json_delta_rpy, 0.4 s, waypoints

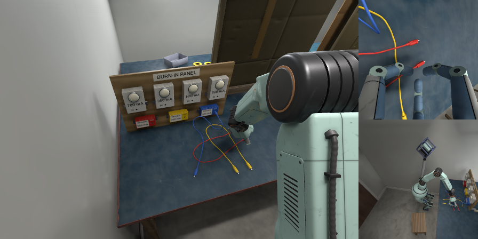R 487 -266 813, 30 -49 -82, -59 -77 24, 22, tips 0 -19 133, 16 10 133, -17 10 132. Base. Head -16 43. Camera 62 187 1408, 70 -20 -68, -28 -96 0

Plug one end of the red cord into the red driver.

{"arm": {"position": {"x": -6.6, "y": -3.7, "z": -15.7}, "rotation": {"roll": -1.1, "pitch": 2.7, "yaw": -3.5}, "thumb": {"thumb_x": 0.0, "thumb_y": 0.0, "thumb_z": 0.2}, "index": {"index_x": 0.2, "index_y": 0.1, "index_z": 0.2}, "middle": {"middle_x": -0.1, "middle_y": 0.0, "middle_z": 0.1}}, "base": {"forward": -0.1, "left": 0.0, "turn_left": 0.0}}
